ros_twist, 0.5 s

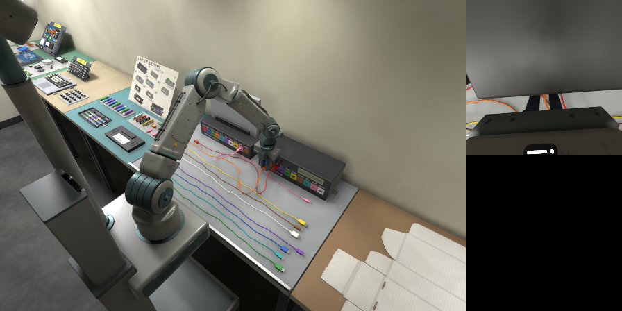R 594 -79 51, 0 0 -100, -1 -100 0, 16. Base. Camera -180 -532 890, 58 49 -66, 64 -77 -1

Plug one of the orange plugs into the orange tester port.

twist: {linear: {x: 0.040, y: -0.001, z: 0.001}, angular: {x: 0.00, y: 0.02, z: 0.00}}
gripper: {position: 0.000}
cmd_vel: {linear: {x: 0.000, y: 0.000}, angular: {z: 0.000}}
